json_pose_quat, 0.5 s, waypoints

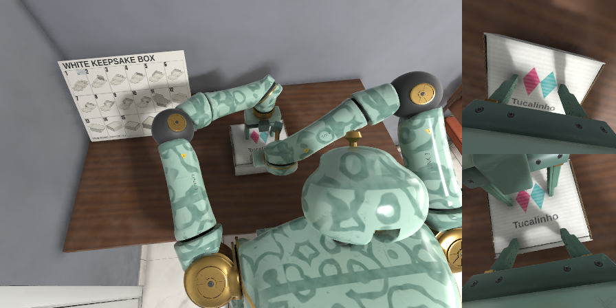R 469 47 89, 50 -1 -87, -1 -100 1, 81. L 566 50 79, -1 0 -100, -1 -100 0, 79. Base. Camera 108 194 764, 50 -4 -87, -13 -99 -2
{"right": {"position": [0.469, 0.047, 0.089], "rotation": [0.005, 0.966, -0.004, 0.258], "gripper": 0.081}, "left": {"position": [0.566, 0.050, 0.079], "rotation": [0.002, -1.000, 0.005, 0.004], "gripper": 0.079}, "base": [0.000, 0.000, 0.000]}

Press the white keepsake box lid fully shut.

{"right": {"position": [0.469, 0.047, 0.081]}, "left": {"position": [0.566, 0.050, 0.078], "rotation": [0.004, -1.000, 0.004, 0.003]}}
